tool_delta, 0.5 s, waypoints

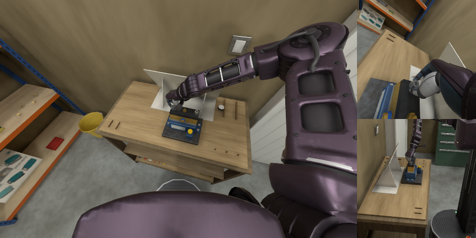R -28 459 365, 0 100 0, -78 0 63, 5, tips 12 27 104, 13 52 106, 5 37 56, -8 34 51, -18 34 46. Base. Head 0 57. Camera 652, 0 84 54, 100 0 0

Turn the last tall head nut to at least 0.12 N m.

R500499500500500572495t502512497i503484494m500500498r500500498l500501498 B500500500 E500500
